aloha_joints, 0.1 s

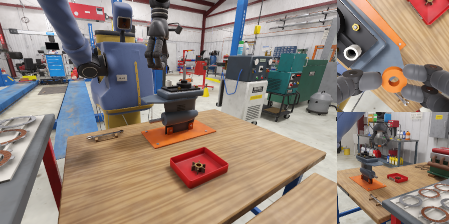R joints 143 20 -115 109 -70 45 -137, 632 -16 338, 0 -1 -100, 68 -73 0, 26, tips 0 -26 158, 15 22 159, -15 23 160. Torso joints 443. Camera 1212 -310 384, -81 48 -33, 50 87 2
[2.499, 0.350, -2.002, 1.910, -1.222, 0.788, -2.385, 0.17, 0.000, -0.026, 0.158, 0.015, 0.022, 0.159, -0.015, 0.023, 0.160, 0.443]

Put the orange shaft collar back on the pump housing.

[2.509, 0.283, -1.947, 1.861, -1.232, 0.835, -2.343, 0.07, 0.000, -0.023, 0.157, 0.015, 0.020, 0.158, -0.015, 0.019, 0.158, 0.443]
